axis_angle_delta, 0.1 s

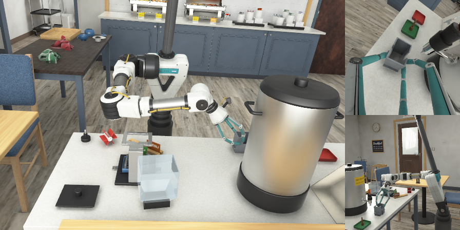R 543 287 69, 9 70 -71, 99 -13 0, 42, tips 0 -54 200, 10 9 202, -10 10 202. Base. Camera 1544 -216 700, -88 17 -45, 15 99 8

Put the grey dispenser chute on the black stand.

position: 0.0 0.0 0.0; gripper: 2.7; thumb: 0.0 2.0 -0.1; index: -0.4 -1.1 -0.2; middle: 0.3 -1.2 -0.2
base: 0.0 0.0 0.0
